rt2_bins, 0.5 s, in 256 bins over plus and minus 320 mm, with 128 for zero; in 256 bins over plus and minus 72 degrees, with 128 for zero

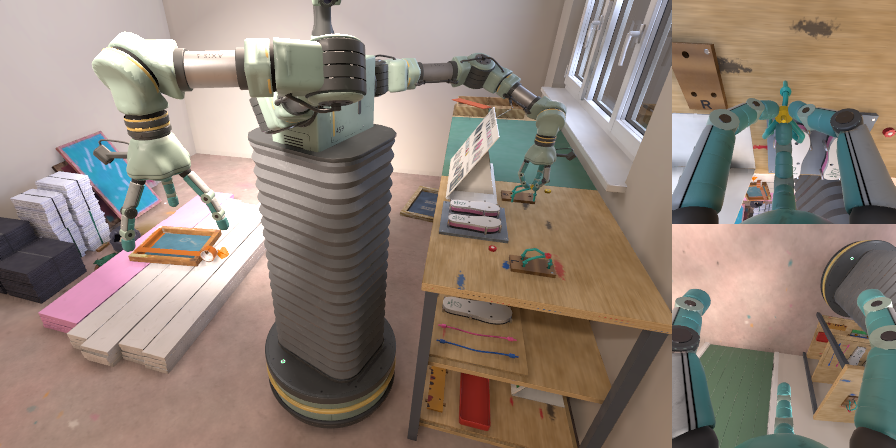R 166 -590 390, 0 0 -100, 0 100 0, 142, tips 0 -82 147, 71 41 147, -71 41 147. L 532 490 125, 0 0 -100, 79 -61 -1, 13, tips 0 14 146, 12 -7 146, -13 -8 146. Base. Camera 719 -866 709, -52 68 -52, 80 60 -3

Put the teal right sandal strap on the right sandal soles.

0 128 128 128 128 128 128 0 128 128 128 128 128 128 128 128 128 128 128 128 128 128 128 255 128 128 128 128 128 128 128 128 128 153 96 139
